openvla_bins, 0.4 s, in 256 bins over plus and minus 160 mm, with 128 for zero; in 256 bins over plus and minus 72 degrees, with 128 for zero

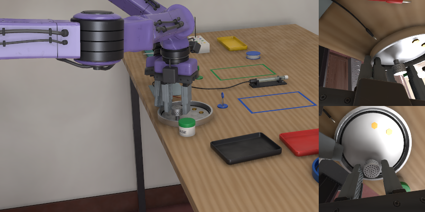R 44 3 1306, 5 92 38, 92 11 -38, 37. L 6 -10 1372, -8 98 -19, 78 -6 -63, 7. Camera 534, -4 -93 -38

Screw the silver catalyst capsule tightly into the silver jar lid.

128 128 128 129 166 144 76 128 128 128 128 128 128 20
